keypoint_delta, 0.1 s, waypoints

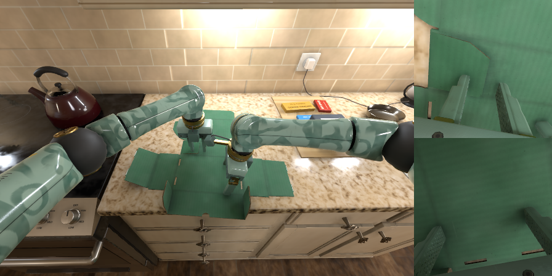R 65 495 311, -17 98 1, 6 0 100, 100. L -32 488 426, 7 100 -1, 99 -7 -10, 34. Base. Head 0 46. Camera 511, 0 72 70, 100 0 0

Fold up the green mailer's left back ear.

R500509499498501498502500507 L491485502505501499496501500 B500500499 E502500
